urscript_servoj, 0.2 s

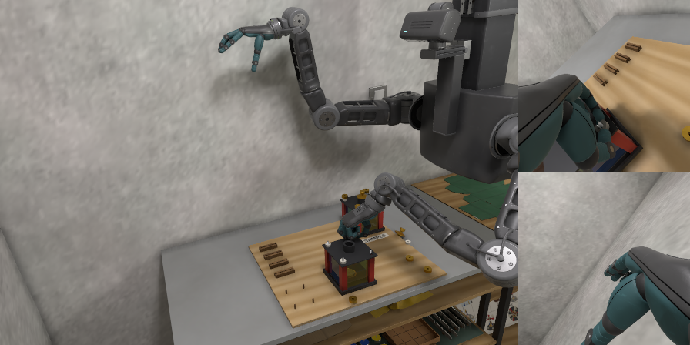R joints 88 13 -9 81 10 -94 8, 666 -286 709, 59 -6 -80, 80 -7 59, 96, tips 15 -12 123, 21 106 124, 4 106 125, -13 107 122. L joints 40 25 -69 122 15 -90 61, 417 -17 116, 1 -1 -100, -96 27 -1, 5, tips 17 -32 106, 18 -60 107, 7 -44 65, -10 -42 58. Torso joints 358. Base. Camera 970 881 830, -25 -88 -39, -94 31 -10
servoj([1.5355, 0.2328, -0.1646, 1.4127, 0.1821, -1.6426, 0.1354]) # right
rq_move(0) # right
set_thumb([0.015, -0.012, 0.123]) # right
set_index([0.021, 0.106, 0.124]) # right
set_middle([0.004, 0.106, 0.125]) # right
set_ring([-0.013, 0.107, 0.122]) # right
servoj([0.7020, 0.4446, -1.2085, 2.1263, 0.2693, -1.5631, 1.0597]) # left
rq_move(241) # left
set_thumb([0.017, -0.032, 0.106]) # left
set_index([0.018, -0.060, 0.107]) # left
set_middle([0.007, -0.044, 0.065]) # left
set_ring([-0.010, -0.042, 0.058]) # left
set_torso([0.358])
set_base([0.000, 0.000, 0.0000])

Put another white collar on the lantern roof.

servoj([0.7005, 0.4450, -1.2098, 2.1238, 0.2690, -1.5619, 1.0600]) # left
rq_move(231) # left
set_thumb([0.017, -0.028, 0.107]) # left
set_index([0.018, -0.063, 0.107]) # left
set_middle([0.007, -0.045, 0.065]) # left
